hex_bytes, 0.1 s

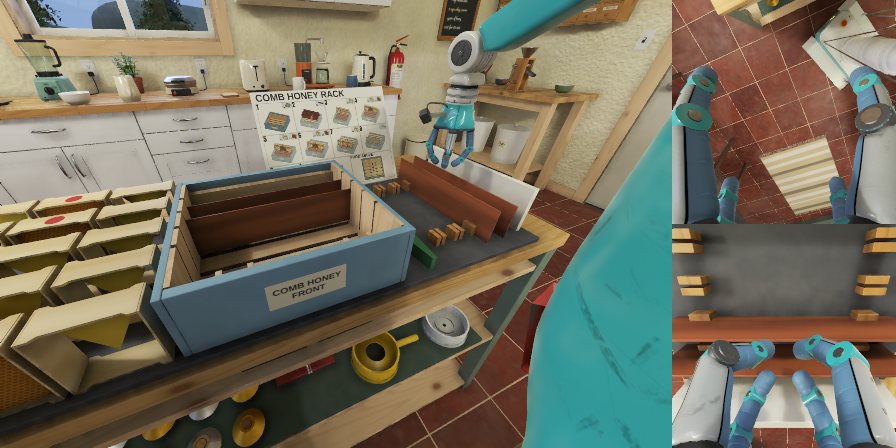R 263 215 587, 0 100 -1, 38 1 93, 26, tips 0 -20 123, 20 0 123, 0 20 123, -20 0 123. L -415 -90 -161, 0 100 0, 70 0 72, 126, tips 0 73 123, 73 0 123, 0 -73 123, -73 0 123. Base. Head -46 34. Camera 358, 0 56 83, 100 0 0

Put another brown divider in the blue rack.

7FA808873800800800CB3800800800800800800800800800800800800800800800800800800000800800800800800800800800800800800800800800800800800
